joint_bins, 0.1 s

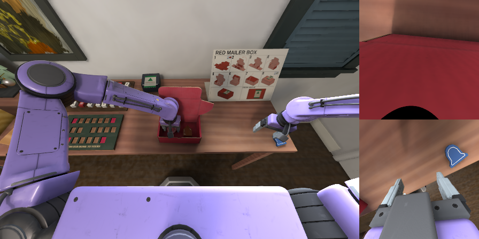R joints 164 31 -24 125 -31 -34 30, 378 -425 825, 7 -1 -100, -35 -94 -2, 85. L joints 111 17 51 108 -66 -62 93, 433 44 758, 7 -1 -100, -12 -99 0, 66. Torso joints 661. Base. Head 0 58. Camera 119 0 1362, 53 0 -85, 0 -100 0

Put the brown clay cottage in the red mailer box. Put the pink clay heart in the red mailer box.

127 134 118 115 137 124 114 230 128 128 128 128 128 128 128 192 128 128 128 128 128 128
